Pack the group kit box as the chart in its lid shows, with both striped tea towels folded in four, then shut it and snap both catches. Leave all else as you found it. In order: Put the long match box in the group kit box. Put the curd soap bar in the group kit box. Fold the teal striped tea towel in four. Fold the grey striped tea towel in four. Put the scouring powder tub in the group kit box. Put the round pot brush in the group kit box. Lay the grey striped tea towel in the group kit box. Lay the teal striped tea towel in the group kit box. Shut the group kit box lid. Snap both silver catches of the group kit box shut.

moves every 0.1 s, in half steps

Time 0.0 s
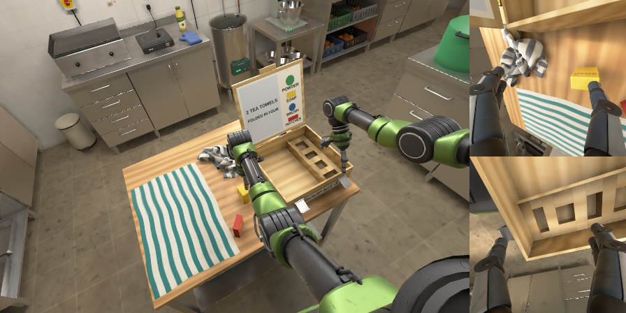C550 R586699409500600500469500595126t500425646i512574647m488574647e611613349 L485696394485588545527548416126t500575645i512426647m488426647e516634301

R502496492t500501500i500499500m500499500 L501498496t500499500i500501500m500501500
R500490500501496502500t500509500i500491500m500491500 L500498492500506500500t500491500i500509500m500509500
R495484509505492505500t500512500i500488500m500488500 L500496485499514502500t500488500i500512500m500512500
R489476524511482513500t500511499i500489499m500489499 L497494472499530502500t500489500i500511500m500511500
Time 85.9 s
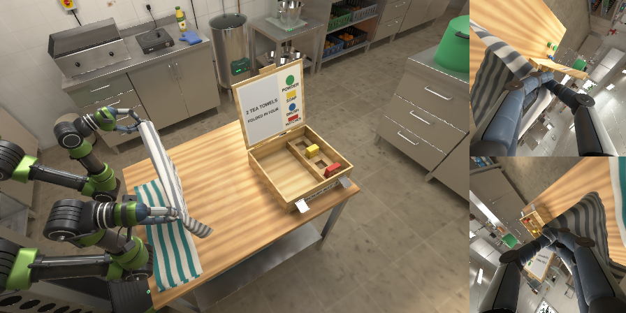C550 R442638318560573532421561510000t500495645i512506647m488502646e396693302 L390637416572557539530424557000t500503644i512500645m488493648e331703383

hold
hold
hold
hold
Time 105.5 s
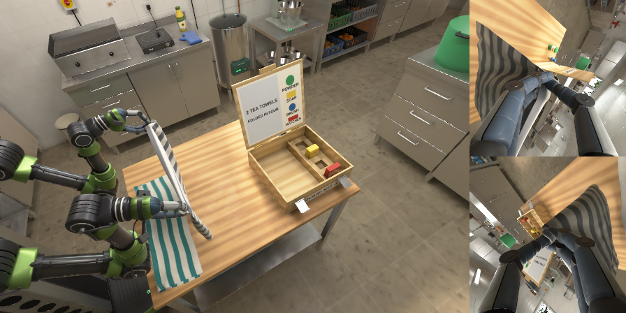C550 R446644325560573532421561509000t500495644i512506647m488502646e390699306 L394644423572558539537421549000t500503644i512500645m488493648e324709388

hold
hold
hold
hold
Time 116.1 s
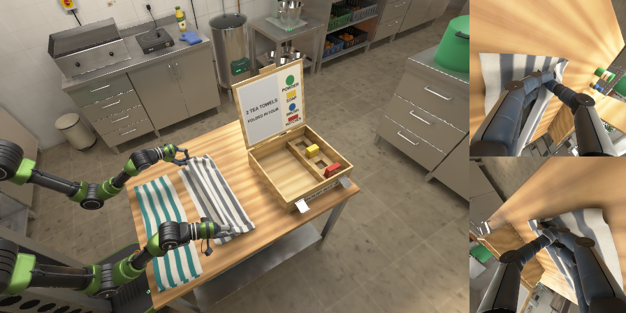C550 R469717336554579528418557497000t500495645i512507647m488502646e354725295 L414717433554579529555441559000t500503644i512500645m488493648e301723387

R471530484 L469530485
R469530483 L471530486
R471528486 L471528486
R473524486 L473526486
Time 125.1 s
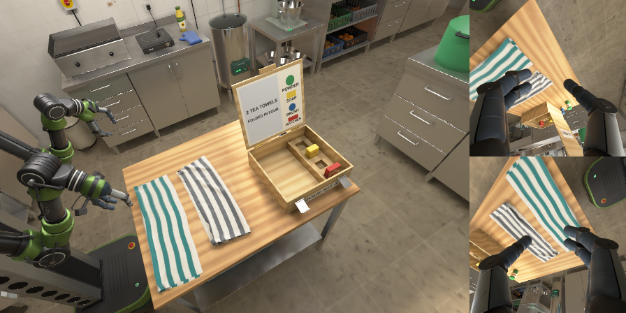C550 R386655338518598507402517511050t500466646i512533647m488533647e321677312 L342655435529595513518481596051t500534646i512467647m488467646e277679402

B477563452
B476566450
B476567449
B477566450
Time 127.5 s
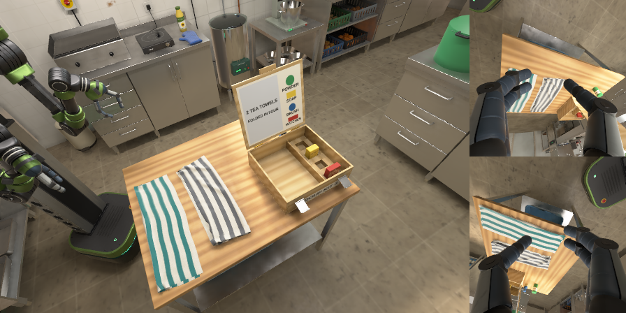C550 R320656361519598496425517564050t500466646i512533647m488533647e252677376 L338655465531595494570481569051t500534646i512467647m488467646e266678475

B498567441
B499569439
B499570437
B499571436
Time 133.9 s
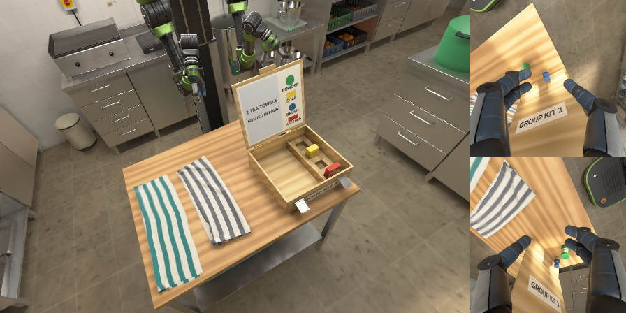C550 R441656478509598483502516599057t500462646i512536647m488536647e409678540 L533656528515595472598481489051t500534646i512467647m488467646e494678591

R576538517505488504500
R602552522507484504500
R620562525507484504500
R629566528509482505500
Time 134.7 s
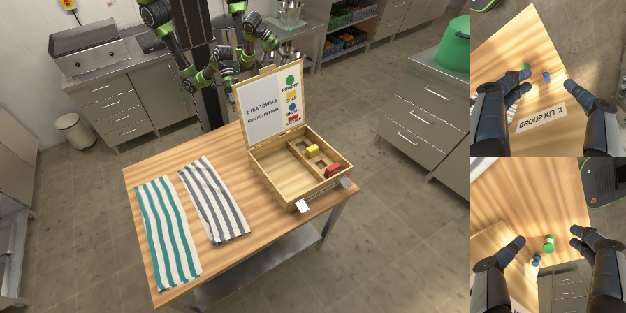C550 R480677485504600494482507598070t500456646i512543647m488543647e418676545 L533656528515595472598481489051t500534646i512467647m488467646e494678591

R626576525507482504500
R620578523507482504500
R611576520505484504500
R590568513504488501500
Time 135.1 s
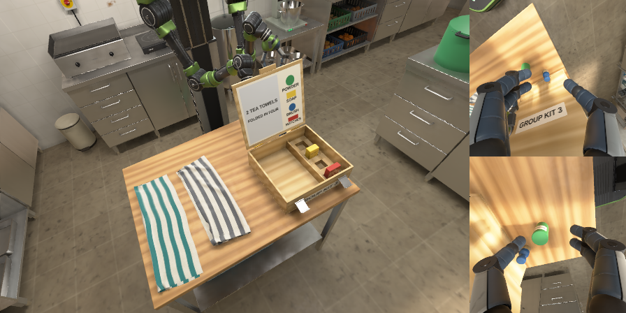C550 R501691490500600498472502596070t500456646i512543647m488543647e427673544 L533656528515595472598481489051t500534646i512467647m488467646e494678591

R565558506504490501500
R537544500
R518530497
R505516497
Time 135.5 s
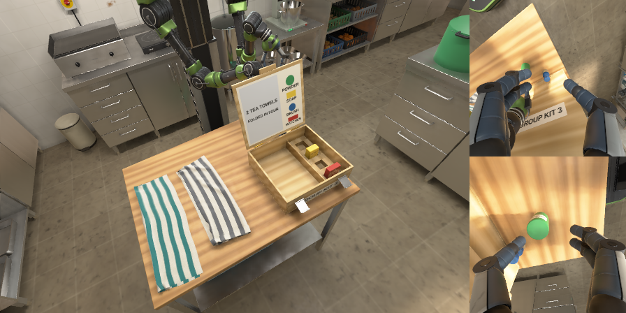C550 R510699490499600500468500595070t500456646i512543647m488543647e431671544 L533656528515595472598481489051t500534646i512467647m488467646e494679591

hold
hold
hold
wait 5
R499504498t500502500i500499500m500498500
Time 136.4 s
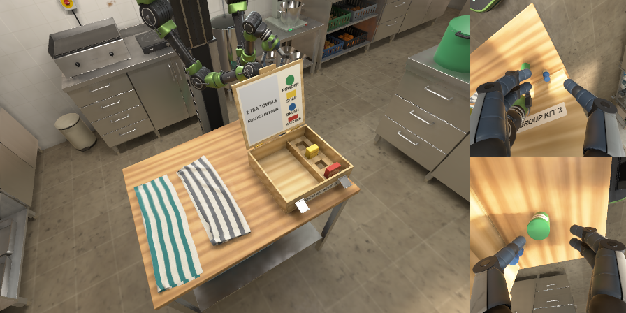C550 R510700490500600500468500595070t500456646i512543647m488543647e431671544 L533656528515595472598481489051t500534646i512467647m488467646e494679591

R502512494t500508499i500494499m500494499
R507526490t500503500i500498500m500498500
R511536484t500510499i500492499m500492500
R513546483t500498500i500501500m500501500
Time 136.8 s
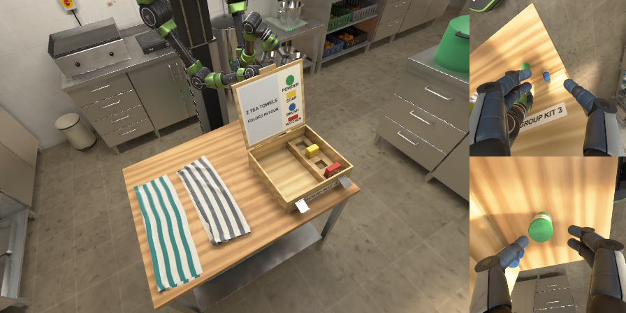C550 R511704488499600500468500595060t500462645i512539647m488538646e431670543 L533656528515595472598481489051t500534646i512467647m488467646e494679591

R511550484
R508548488m500503500
R505540491
R504528495
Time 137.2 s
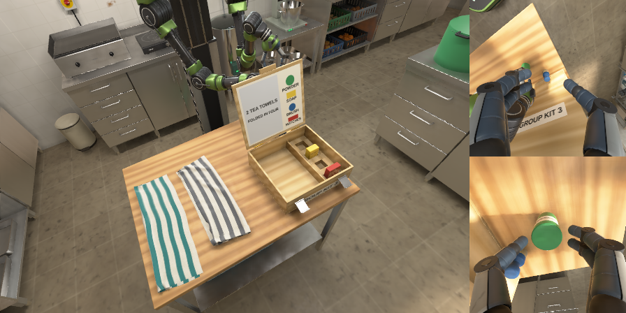C550 R513713485499600500468500595063t500459645i512540647m488540646e432670542 L533656528515595472598481489051t500534646i512467647m488467646e494679591

R501518498
hold
hold
hold
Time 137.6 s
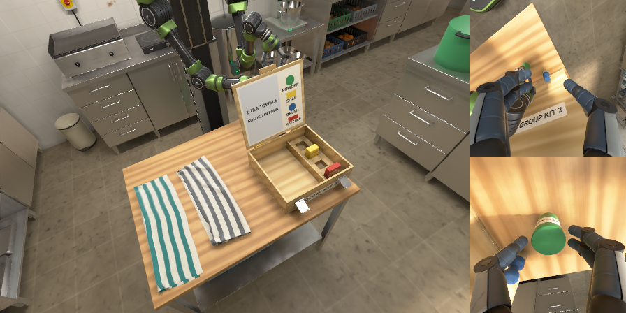C550 R513715485500600500468500595064t500459645i512540646m488540646e432670542 L533656528515595472598481489051t500534646i512467647m488467646e494679591

hold
Rt500505500i500495500m500495500
hold
Rt500505500i500495500m500495500
Rt500505500i500495500m500495500
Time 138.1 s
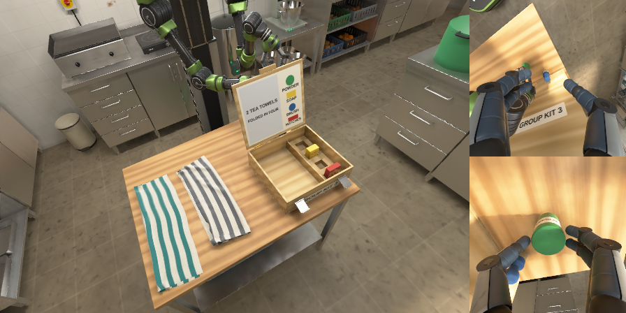C550 R513715485500600500468500595054t500464645i512535647m488535646e432670542 L533656528515595472598481489051t500534646i512467647m488467646e494679591

Rt500505500i500495500m500495500
Rt500505500i500495500m500495500
Rt500505500i500495500m500495500
Rt500505500i500499500m500495500
Rt500501500m500499500
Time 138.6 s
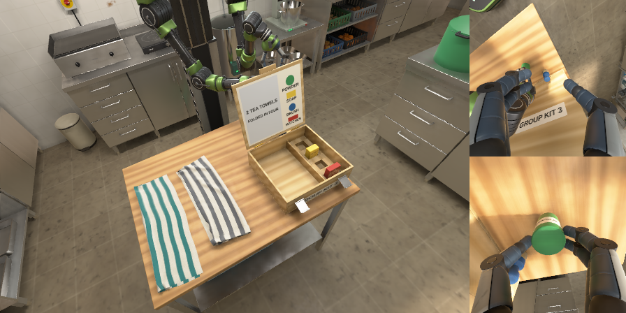C550 R513715485500600500468500595043t500470645i512531647m488529647e432670542 L533656528515595472598481489051t500534646i512467647m488467646e494679591

Rt500504499i500496499m500497499
Rt500508498i500492499m500494499
Rt500511497i500490498m500492498
R498496501m500492498
R497490503t500511497m500491498
R496476505i500490498
R493460509
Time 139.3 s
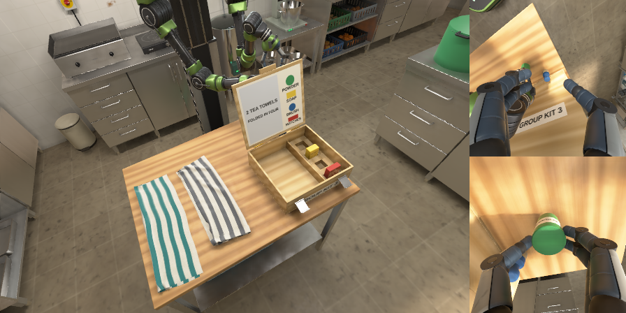C550 R513713485500600500468500595042t500470645i512531647m488529646e432670542 L533656528515595472598481489051t500534646i512467647m488467646e494679591

R489440516
R487420523
R481404530
R476392535
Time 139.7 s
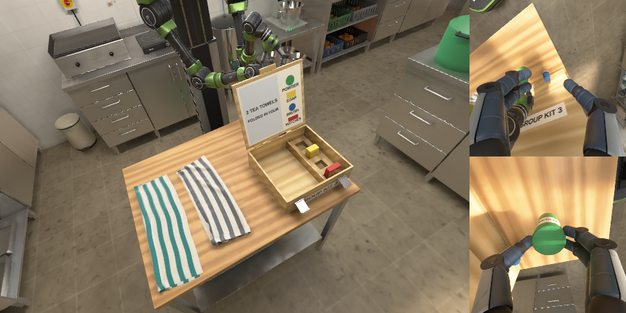C550 R511700489500600500468500595042t500470645i512531647m488529646e432670543 L533656528515595472598481489051t500534646i512467647m488467646e494679591

R465392536500502500500
R452400532
R433416523502504501500
R413434513502506501500
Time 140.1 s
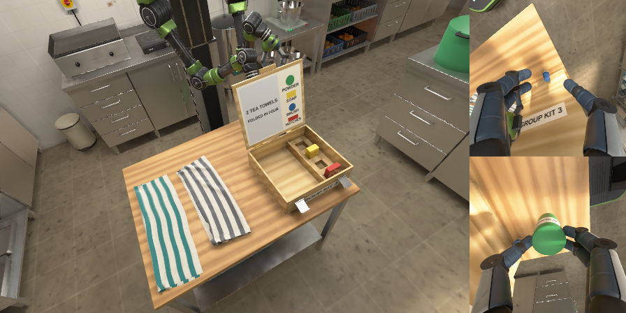C550 R503683494501600500469500595042t500470645i512531647m488529646e430671544 L533656528515595472598481489051t500534646i512467647m488467646e494679591

R394452501501508502500 L496500499
R379466493499508502500 L497502495500498500500
R372476489499510502500 L499512483498496501500
R369482486499510502500 L501522467497492503500
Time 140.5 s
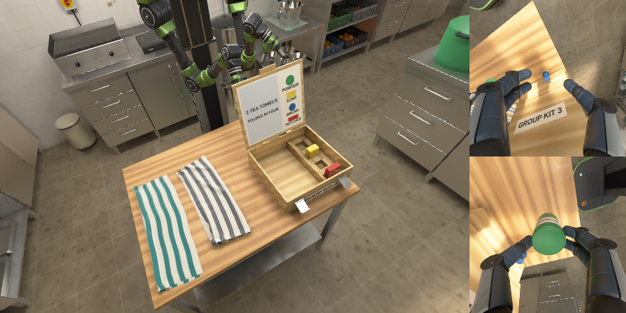C550 R483678493501600499474501597042t500470645i512531647m488529646e422675545 L533657527515595471598482491051t500534646i512467647m488467646e494678591

R367486486501510502500 L503540445494486507500
R367490486501510502500 L506558421493480509500
R367492486502510501500 L508574398491474510500
R367494486500510500500 L510588382489472511500
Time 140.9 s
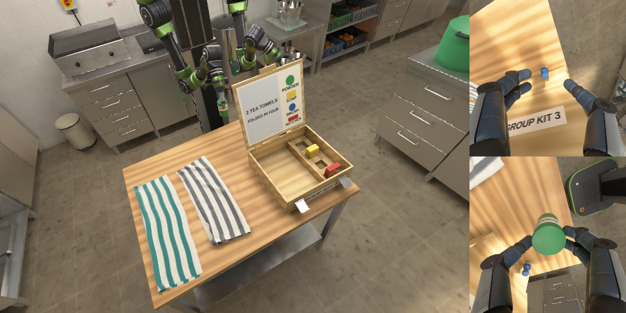C550 R461676490501600500479500598042t500470645i512531647m488529646e410679548 L534667512513594470599487503051t500534646i512467647m488467646e494678589

R373494487499510502500 L510596374486470513500
R385494489499508502500 L511604372484468512500
R407496493499506502500 L511604379485470510500
R433496494499506502500 L511604387487472509500
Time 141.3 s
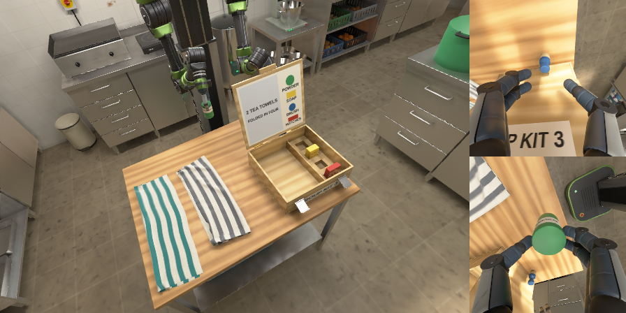C550 R442675488501600500484500599042t500470645i512531647m488529646e401681551 L536685490513593465597495522051t500534646i512467647m488467646e495675581

R459498497 L510596405488478507500
R479498500 L510584426490482506500
R491498502 L508566448493488504500
L506544471
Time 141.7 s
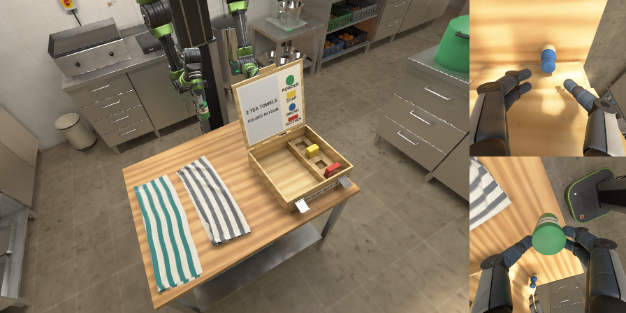C550 R438675487500600500485500599042t500470645i512531647m488529646e399681553 L538699477513592462595499532051t500534646i512467647m488467646e496672575

L504524487
hold
L500504500
hold
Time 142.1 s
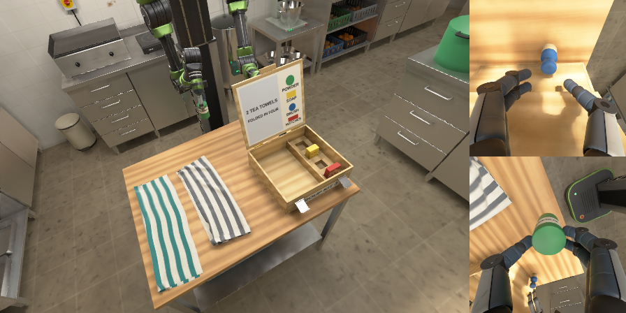C550 R438675487500600500485500599042t500470645i512531647m488529646e399681553 L538702476513591462595500532051t500534646i512467647m488467646e496672574

hold
L499498502
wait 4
R501498504
hold
hold
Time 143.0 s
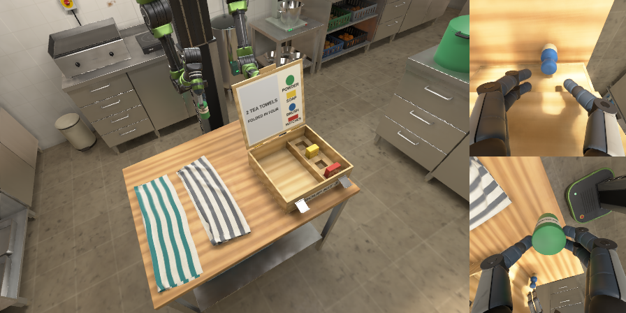C550 R438675487500600500485500599042t500470645i512531647m488529646e399681553 L538702476513591462595500532051t500534646i512467647m488467646e496672574

hold
L501504498t500499500i500501499
L504512495m500501500
L505526491
L506538487
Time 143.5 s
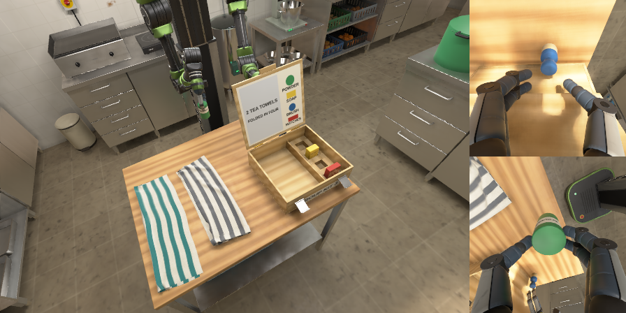C550 R438675488500600500485500599042t500470645i512531647m488529646e399681553 L539704475513591462595500532049t500534646i512468646m488467646e496671573

L506546485
L506550485
L505546489
L504540493
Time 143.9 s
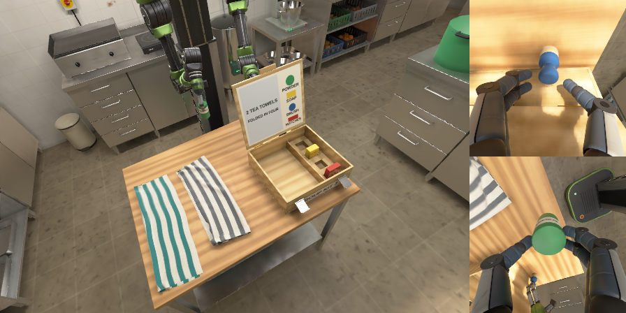C550 R438675487500600500485500599042t500470645i512531647m488529646e399681553 L540712472513591462595500532049t500533646i512468646m488467646e497671572

L503528497
L502518499
L500510500
hold
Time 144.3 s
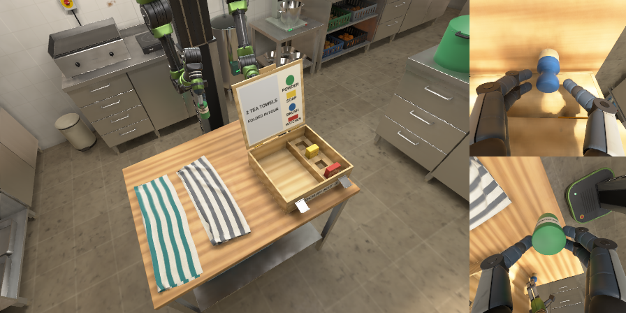C550 R438675487500600500485500599042t500470645i512531647m488529646e399681553 L540716472513591462595500532049t500533646i512468646m488467646e497670572

hold
hold
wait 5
Lt500495500i500504500m500505500
hold
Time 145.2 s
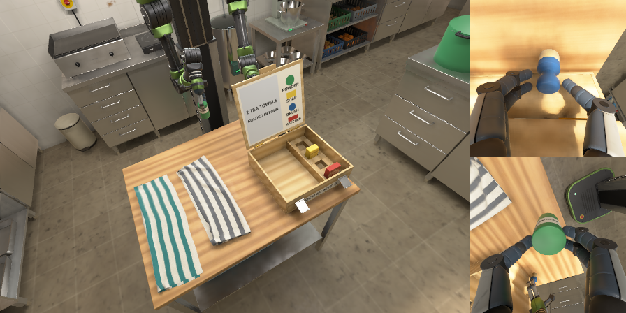C550 R438675487500600500485500599042t500470645i512531647m488529646e399681553 L540717471513591462595500532045t500531646i512469646m488470646e497670572

Lt500495500i500504500m500505500
Lt500495500i500504500m500505500
Lt500495500i500504500m500505500
Lt500495500i500504500m500505500
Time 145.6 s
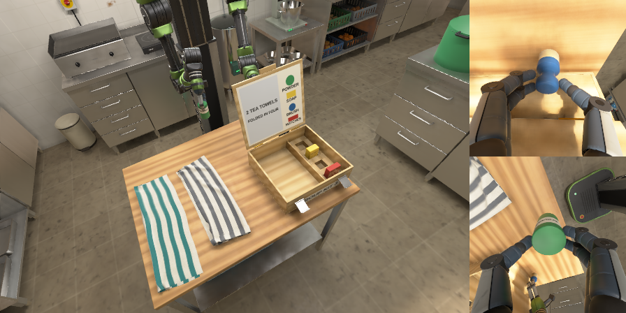C550 R438675487500600500485500599042t500470645i512531647m488529646e399681553 L540717471513591462595500532034t500525646i512474646m488476646e497670572

Lt500495500i500504500m500505500
L498498501t500499500i500504500m500500501
Li500504501
Li500501500m500500499
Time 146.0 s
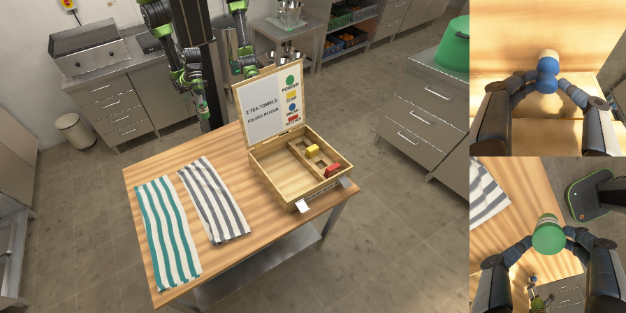C550 R438675487500600500485500599042t500470645i512531647m488529646e399681553 L540717471513591462595500532031t500524646i512477647m488476647e497670572

L499498502t500494498i500502499m500505498
Lt500490497i500504498m500508498
hold
Li500504499
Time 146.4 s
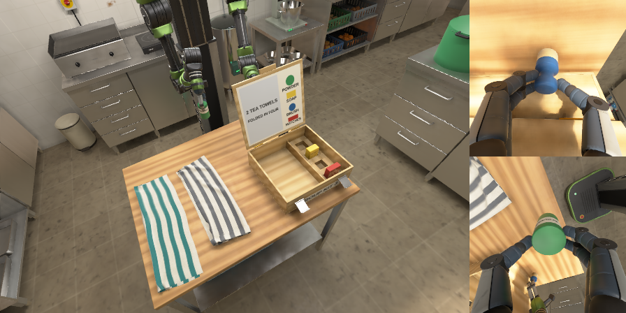C550 R438675487500600500485500599042t500470645i512531647m488529646e399681553 L540717471513591462595500532028t500522645i512478646m488476647e497670571

L499494502
L499488504
L498478506m500508498
L495464509
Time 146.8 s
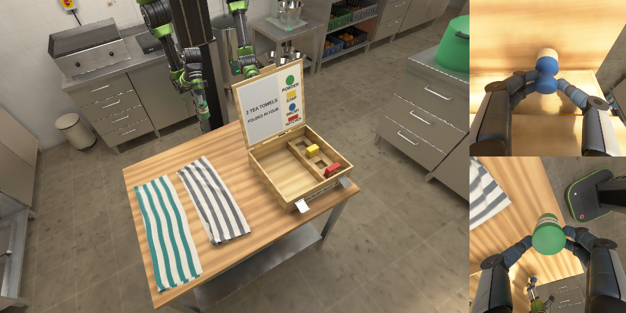C550 R438675487500600500485500599042t500470645i512531647m488529646e399681553 L540714472513591461595500532028t500522645i512478646m488476647e497670572

L491446516t500492498i500505499
Rt500510498 L488426522
L485410531
L482394536m500509498
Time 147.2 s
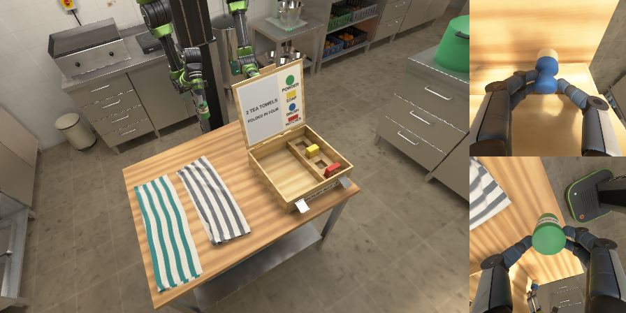C550 R438675487500600500485500599042t500470645i512531647m488529646e399681553 L538702475513591461595500532028t500522645i512478646m488476647e496671573

L479390546500504500500t500490497i500506498m500510497
L479394554500510500500i500507498
L479408569500520500500
L481424584500532500500i500506498
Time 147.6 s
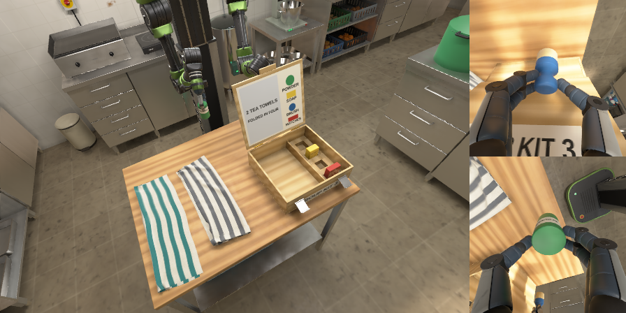C550 R438675487500600500485500599042t500470645i512531647m488529646e399681553 L534685485511591460597500525027t500522645i512479646m488477647e495673577

L480442600502546501500
L483460614502558501500
L483472620500566500500
L484478624500570500500
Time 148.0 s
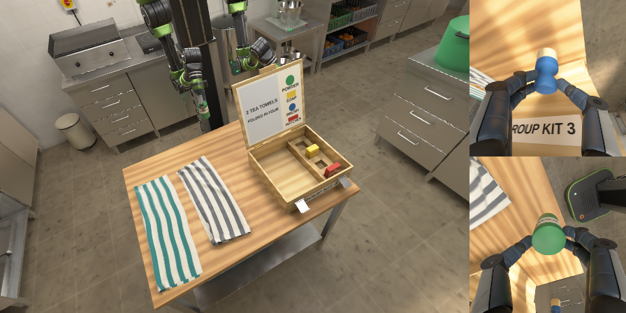C550 R438675488500600500485500599042t500470645i512531647m488529646e399681553 L531678504497591459600500491027t500522645i512479646m488477647e495679591

L482482624500572500500
L482486624501572498500
L482490617500568500500
L483492607500560500500
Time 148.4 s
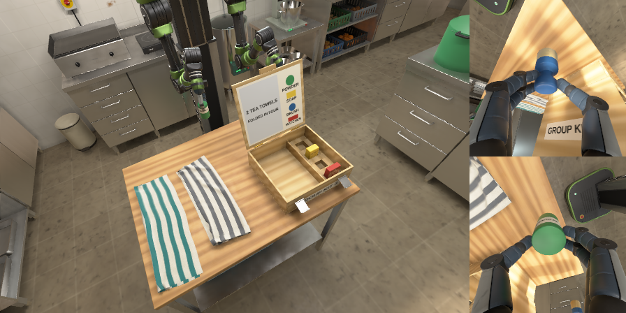C550 R438675488500600500485500599042t500470645i512531647m488529646e399681553 L527676524481591464588500452027t500522645i512479646m488477647e492682608

L486494587500550500500
L491496564500536500500
L493498540500524500500
hold
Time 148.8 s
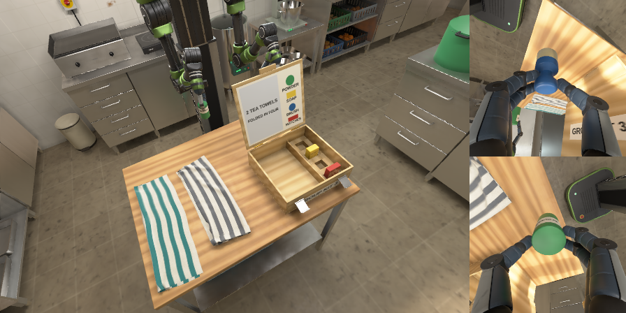C550 R438675488500600500485500599042t500470645i512531647m488529646e399681553 L526675535474591469576499435027t500522645i512479646m488477647e489682614

hold
L499498504
hold
hold
B500502500
